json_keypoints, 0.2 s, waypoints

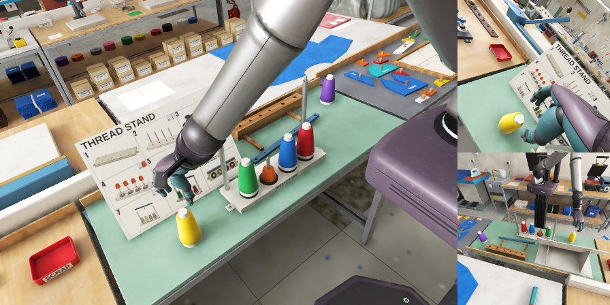R 387 471 180, 0 0 -100, 87 50 0, 58, tips 15 10 125, 24 83 126, 7 83 126, -10 40 66, -21 39 59. Base. Camera -110 528 690, 71 -29 -64, -46 -88 -11
{"arm": {"points": [387.1, 471.4, 300.0, 353.5, 451.4, 180.1, 420.8, 490.3, 179.9], "thumb": [15.0, 10.4, 124.6], "index": [24.3, 83.2, 125.6], "middle": [6.6, 83.0, 125.5], "ring": [-9.8, 40.0, 66.0], "little": [-21.4, 39.0, 59.3]}, "base": [0.0, 0.0, 0.000]}

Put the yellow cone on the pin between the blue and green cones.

{"arm": {"points": [386.5, 470.7, 272.0, 353.6, 451.4, 151.8, 420.8, 490.3, 152.2], "thumb": [15.1, 10.1, 124.6], "index": [24.2, 83.7, 125.8], "middle": [6.6, 83.8, 125.6], "ring": [-9.8, 40.1, 65.8], "little": [-20.7, 39.1, 58.8]}, "base": [0.0, 0.1, 0.000]}
